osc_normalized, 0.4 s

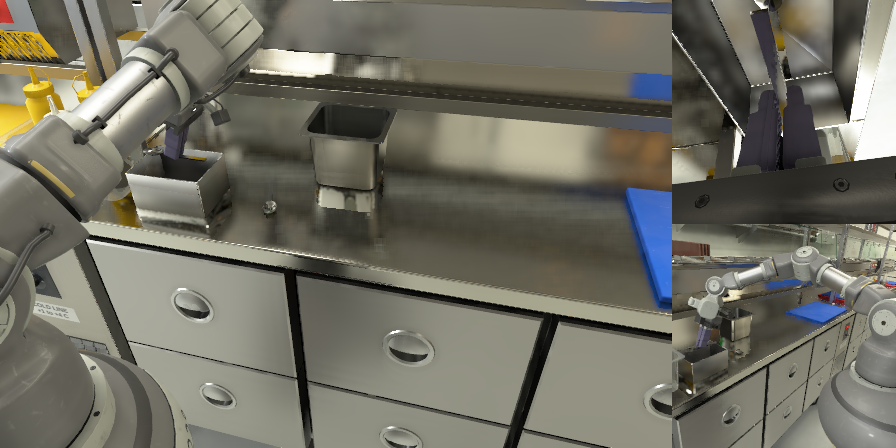R 322 558 115, -26 26 -93, -71 -70 0, 8. Camera 171 -406 609, 37 71 -60, 87 -49 -3

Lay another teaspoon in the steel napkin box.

[0.004, -0.005, -0.280, 0.000, 0.000, 0.000, 1.00]
